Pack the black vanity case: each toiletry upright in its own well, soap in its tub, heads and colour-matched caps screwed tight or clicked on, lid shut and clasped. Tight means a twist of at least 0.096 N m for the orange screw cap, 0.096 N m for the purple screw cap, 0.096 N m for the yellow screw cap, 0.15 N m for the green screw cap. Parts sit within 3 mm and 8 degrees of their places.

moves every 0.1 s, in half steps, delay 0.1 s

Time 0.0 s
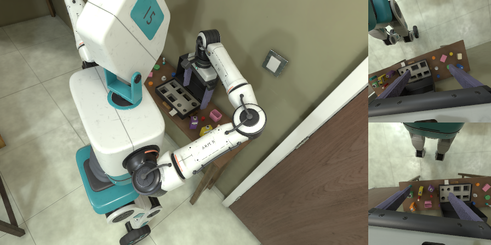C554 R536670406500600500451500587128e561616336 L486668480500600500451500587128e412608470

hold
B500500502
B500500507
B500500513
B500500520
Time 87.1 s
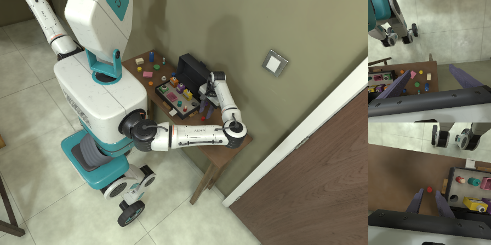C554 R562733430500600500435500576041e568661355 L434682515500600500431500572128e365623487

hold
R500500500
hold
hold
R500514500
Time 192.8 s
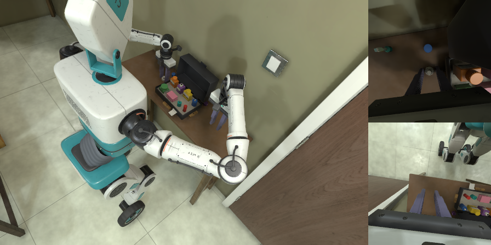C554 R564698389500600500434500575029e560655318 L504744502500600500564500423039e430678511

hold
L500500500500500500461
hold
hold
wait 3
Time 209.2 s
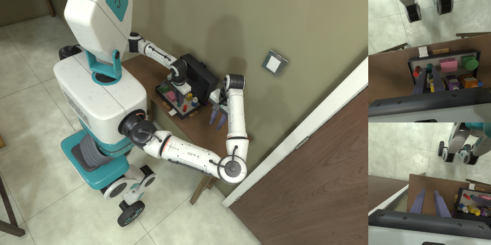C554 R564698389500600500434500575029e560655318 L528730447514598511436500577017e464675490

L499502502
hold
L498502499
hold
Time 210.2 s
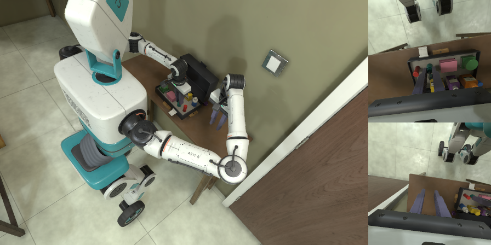C554 R564698389500600500434500575029e560655318 L528729447513599511436500577017e464675490

hold
hold
hold
L500484500
L499464502
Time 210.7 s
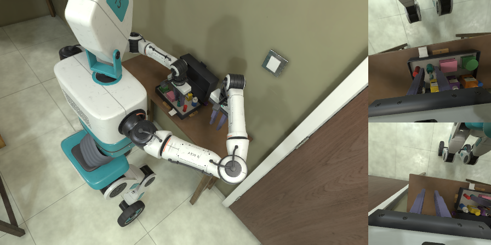C554 R564698389500600500434500575029e560655318 L527730447513599511436500577034e464675490

L497440503e499460504
Re498492499 L493424512500502500500e494430511
L478432531500506500500e476442527
L462454554499510502500e449458547
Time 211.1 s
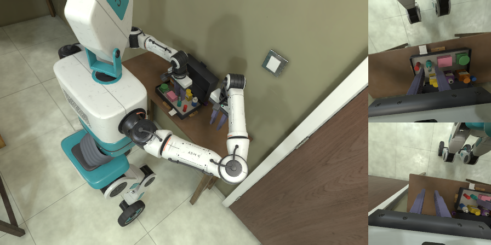C554 R564698389500600500434500575029e560654318 L527718448513598511437500577034e464665491

L449480572499514502500e429468559
L442502581500518500500e417490561
L440512583500520500500
L442516584499522502500
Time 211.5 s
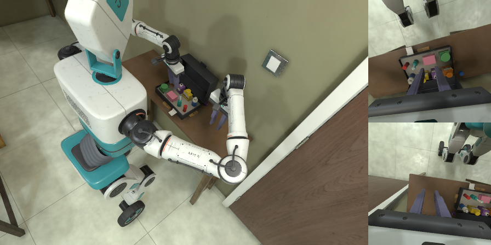C554 R564698389500600500434500575029e560654318 L516712462515598509445500584034e449659503

L451516589500522503500
L463516593502522501500
L486516597502522501500
L510516598500522500500
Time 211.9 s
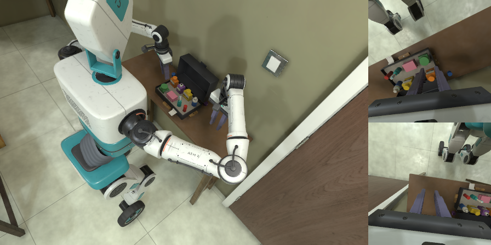C554 R564698389500600500434500575029e560654318 L505715482516599506460500592034e430664512

L535516593500522500500
L552518586503520500500
L554528573503518500500
L546542561503514500500
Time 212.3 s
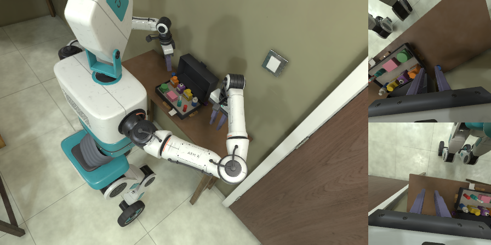C554 R564698389500600500434500575029e560654318 L511719502516599503476501597034e428667513

L533554542503508500500
L521560522
L509554508501502498500
L503540503
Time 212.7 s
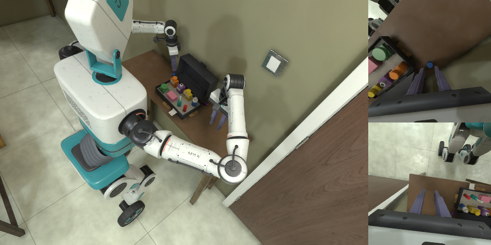C554 R564698389500600500434500575029e560654318 L518729512516599502483501599034e433672511

L503520500
L501506498
hold
hold
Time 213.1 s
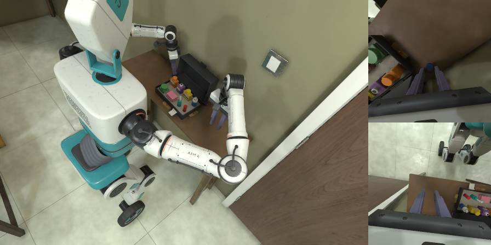C554 R564698389500600500434500575029e560654318 L519736512516599502484500599034e433674510

hold
L500514500
L503528500
L503534500
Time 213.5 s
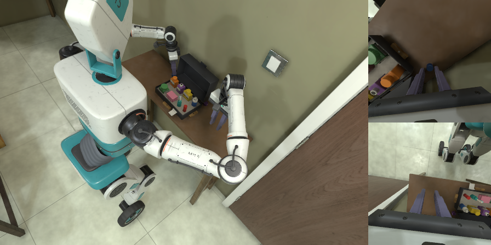C554 R564698389500600500434500575029e560654318 L519738512516599503483500599034e433675510

L500532500
L500520500
hold
hold
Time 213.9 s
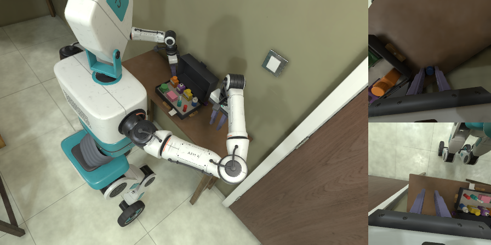C554 R564698389500600500434500575029e560654318 L519743512517599502484500599034e433678510

hold
hold
L500500500500500500466
hold
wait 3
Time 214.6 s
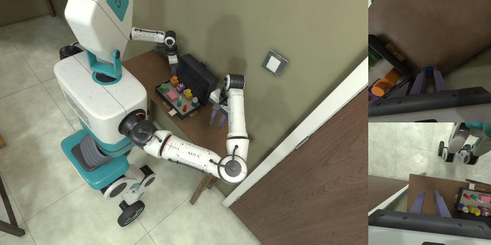C554 R564698389500600500434500575029e560654318 L520743512517599503484500599024e433678510

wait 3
L500484500
L500462500
L500434500
L498414499e502454504
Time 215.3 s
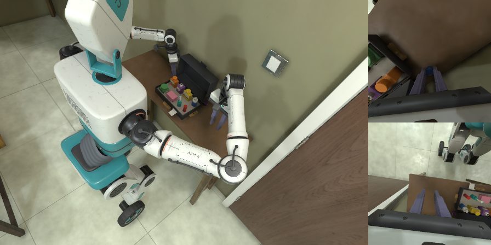C554 R564698389500600500434500575029e560654318 L520739512517599503483500599024e433676510

L495402496
L493400489500498500500
L482418468500494500500
L473446445499488502500
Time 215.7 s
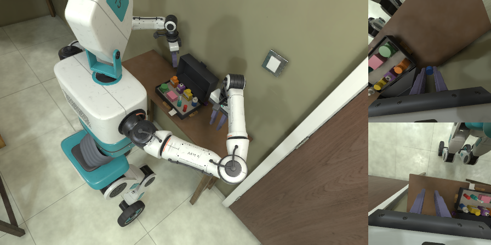C554 R564698389500600500434500575029e560654318 L519719511517598503483500599024e433667511

L477476420499484502500
L490498404499482502500
L518508401499478502500
L543508406499476502500e568488470
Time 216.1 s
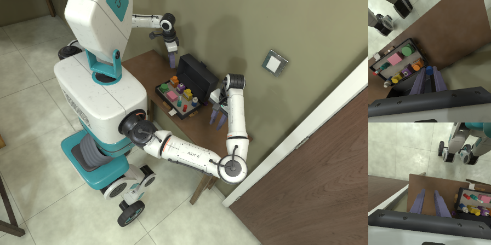C554 R564698389500600500434500575029e560654318 L515711495517598505472500596024e433664511

L561508413499476502500e584486457
L568504416500476500500
L570506420500476497500
L571506421500476497500
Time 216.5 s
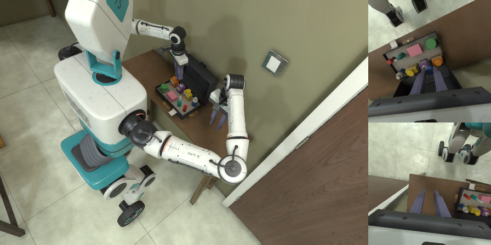C554 R564698389500600500434500575029e560655318 L525713478514599508456499590024e451662502

L570506420498478499500
L569506422500482497500
L560506433500486497500
L548508447501490498500
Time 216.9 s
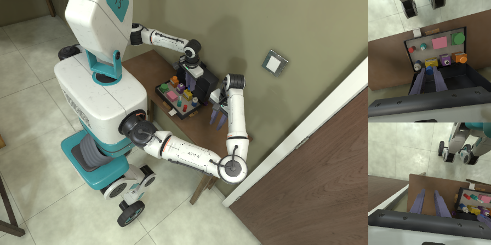C554 R564698389500600500434500575029e560655318 L542714458512599510440500580024e468661486

L530516470e525498463
Re502502501 L513522487
L503518500
L500508500498500499500
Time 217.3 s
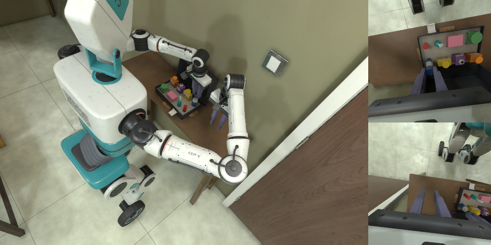C554 R564698389500600500434500575029e560654318 L549717450512599511436499577024e474661477

hold
hold
hold
L500502500
L500506503
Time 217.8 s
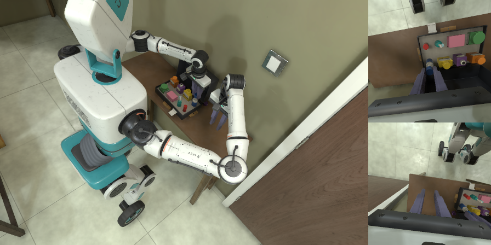C554 R564698389500600500434500575029e560655318 L549718450513599511436500577024e474662477

L500510503
L500510503
L500510500
L500512500
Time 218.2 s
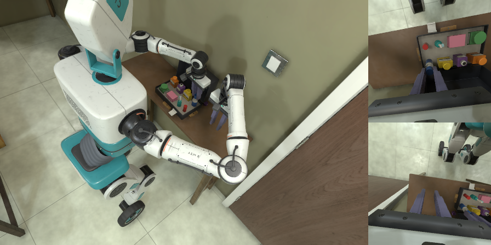C554 R564698389500600500434500575029e560655318 L549720451513599511436500577024e474663477

L500512500
L500510500
L500510500
L500512500
